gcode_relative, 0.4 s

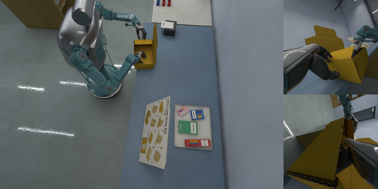R 532 -22 799, 51 7 -85, -5 100 5, 50, tips 14 15 125, 21 79 125, 4 79 126. L 486 175 849, 24 -76 -60, -66 32 -68, 49, tips 14 -15 124, 21 -84 123, 4 -75 125. Base. Camera 646 -768 1920, -7 35 -93, 99 13 -3

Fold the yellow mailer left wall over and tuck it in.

T1 G91 G1 X0.0 Y0.0 Z0.0 A0.0 B0.0 C0.0 S51.0
T1 M100 (thumb) -1.0 0.1 -0.4
T1 M100 (index) -1.0 0.5 -0.1
T2 G91 G1 X9.1 Y-14.0 Z9.2 A9.6 B-8.3 C-9.7 S46.1
T2 M100 (thumb) 1.2 -2.1 1.3
T2 M100 (index) 0.0 6.4 2.0
T2 M100 (middle) 1.0 -1.4 0.5
